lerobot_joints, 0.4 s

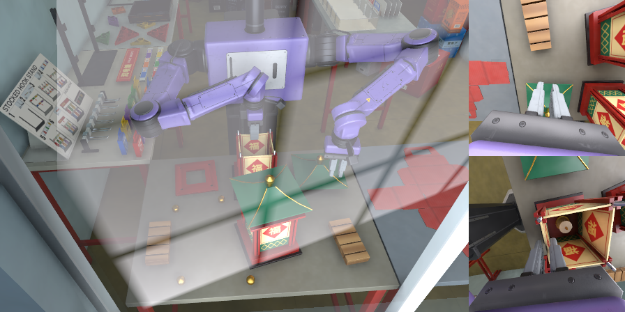R joints 79 24 97 136 -52 -123 -117, 252 -18 184, 0 0 -100, 100 1 0, 16. L joints 121 55 56 118 -52 -90 -108, 446 219 182, 0 0 -100, -18 -98 0, 16. Torso joints 774. Base. Camera 1175 -92 971, -72 0 -69, 4 100 -4
{"right_j1.pos": 79.5, "right_j2.pos": 24.1, "right_j3.pos": 97.4, "right_j4.pos": 136.0, "right_j5.pos": -52.0, "right_j6.pos": -122.8, "right_j7.pos": -117.1, "right_grip.pos": 17, "left_j1.pos": 120.9, "left_j2.pos": 55.3, "left_j3.pos": 55.7, "left_j4.pos": 117.7, "left_j5.pos": -52.2, "left_j6.pos": -89.5, "left_j7.pos": -108.3, "left_grip.pos": 17, "t1.pos": 774.2, "forward.pos": 0.0, "left.pos": 0.0, "turn_left.pos": 0.0}

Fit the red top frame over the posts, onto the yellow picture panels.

{"right_j1.pos": 89.0, "right_j2.pos": 28.2, "right_j3.pos": 99.8, "right_j4.pos": 135.8, "right_j5.pos": -43.0, "right_j6.pos": -120.0, "right_j7.pos": -108.1, "right_grip.pos": 17, "left_j1.pos": 120.8, "left_j2.pos": 55.2, "left_j3.pos": 55.7, "left_j4.pos": 117.7, "left_j5.pos": -52.2, "left_j6.pos": -89.5, "left_j7.pos": -108.3, "left_grip.pos": 17, "t1.pos": 774.2, "forward.pos": 0.2, "left.pos": 0.0, "turn_left.pos": 0.0}
